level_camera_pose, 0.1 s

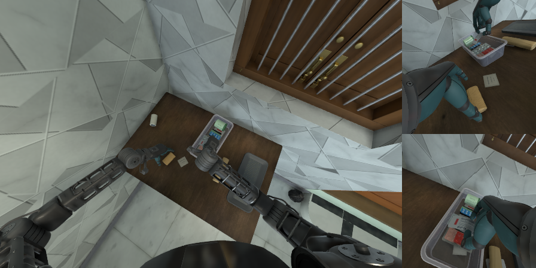R 34 737 219, -18 98 11, 56 1 83, 18, tips 17 23 107, 17 69 108, 6 43 68, -10 41 60. L -202 774 159, 15 98 -14, -66 0 -75, 63, tips 15 7 125, 15 -100 125, 6 -43 74, -10 -40 66. Base. Head -6 69. Camera 1605, 0 93 36, 100 0 0
R509684305482598511556501583018t500500500i500500500m500500500r500500500 L450693290515598486434500425063t500500500i500500500m500500500r500500500 B500500500 E500500

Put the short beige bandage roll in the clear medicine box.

R508685305482598511556501583015t500501499i500498499m500500501 L450695290515598486434500424063m500500499
